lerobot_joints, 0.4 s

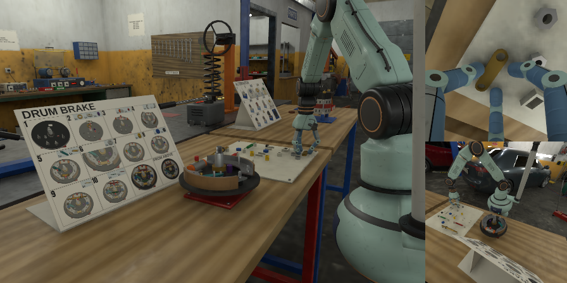R joints 54 33 107 10 36 -67, 270 -396 15, 0 0 -100, 100 10 0, 34, tips 0 -25 147, 21 13 147, -22 13 147. Torso joints 289. Base. Camera -9 787 355, 49 -83 -25, -86 -51 -1
{"j1.pos": 54.1, "j2.pos": 33.0, "j3.pos": 106.8, "j4.pos": 9.5, "j5.pos": 36.2, "j6.pos": -67.2, "grip.pos": 24, "thumb_x.pos": 0.0, "thumb_y.pos": -25.2, "thumb_z.pos": 146.8, "index_x.pos": 21.3, "index_y.pos": 12.7, "index_z.pos": 146.6, "middle_x.pos": -21.7, "middle_y.pos": 12.6, "middle_z.pos": 146.7, "t1.pos": 289.0, "forward.pos": 0.0, "left.pos": 0.0, "turn_left.pos": 0.0}

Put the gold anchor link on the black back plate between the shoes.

{"j1.pos": 54.0, "j2.pos": 33.1, "j3.pos": 106.8, "j4.pos": 9.5, "j5.pos": 36.1, "j6.pos": -67.2, "grip.pos": 13, "thumb_x.pos": 0.0, "thumb_y.pos": -15.9, "thumb_z.pos": 146.8, "index_x.pos": 14.1, "index_y.pos": 8.0, "index_z.pos": 146.7, "middle_x.pos": -13.8, "middle_y.pos": 8.0, "middle_z.pos": 146.8, "t1.pos": 288.9, "forward.pos": 0.1, "left.pos": 0.0, "turn_left.pos": 0.0}
